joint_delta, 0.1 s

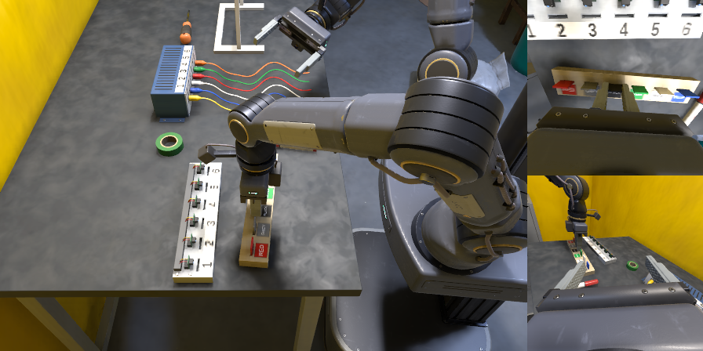R joints 27 11 0 124 79 65 19, 441 -177 979, 55 82 -15, 81 -49 31, 110. L joints 2 32 22 101 144 -60 38, 457 139 843, 1 0 -100, 1 -100 0, 24. Torso joints 402. Camera 393 639 1517, 7 -65 -76, -99 -10 0

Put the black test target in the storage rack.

L500501500500500500500512
